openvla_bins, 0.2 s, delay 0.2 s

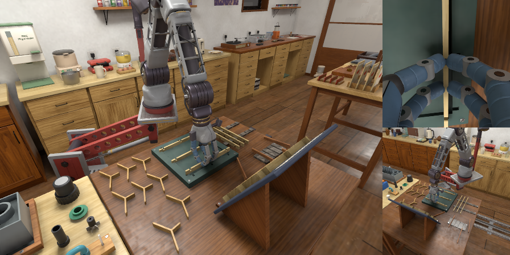R 53 119 765, 11 90 43, 62 27 -73, 0, tips 19 -8 146, 18 7 146, -18 7 147, -18 -9 146. Base. Camera 1335, -2 -86 -50

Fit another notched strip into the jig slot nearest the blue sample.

127 129 129 128 128 128 0 128 128 128 128 128 128 128 128 128 128 128 128 128 128 128
